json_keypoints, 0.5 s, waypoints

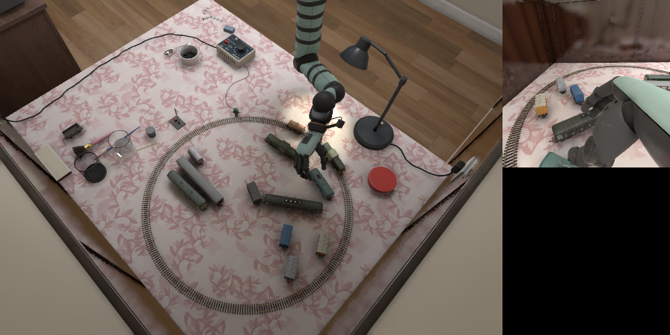R 518 -98 126, 61 17 -77, 38 -92 10, 56, tips 15 11 124, 24 82 126, 5 83 125, -14 82 122, -36 83 110. Base. Camera 1005 -452 1191, -46 12 -88, 23 97 1
{"arm": {"points": [444.1, -119.4, 218.4, 503.4, -63.5, 122.4, 532.3, -133.4, 129.7], "thumb": [15.0, 11.5, 124.4], "index": [23.7, 82.1, 125.7], "middle": [5.0, 82.8, 125.4], "ring": [-13.9, 82.3, 121.8], "little": [-35.6, 83.0, 109.6]}, "base": [0.0, 0.0, 0.000]}

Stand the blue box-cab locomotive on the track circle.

{"arm": {"points": [440.3, -104.8, 195.9, 503.5, -57.9, 97.7, 523.9, -130.6, 105.5], "thumb": [15.0, 11.2, 124.5], "index": [23.9, 82.8, 125.8], "middle": [5.0, 82.9, 125.3], "ring": [-14.3, 82.1, 121.8], "little": [-35.4, 82.5, 108.9]}, "base": [0.0, 0.3, 0.000]}
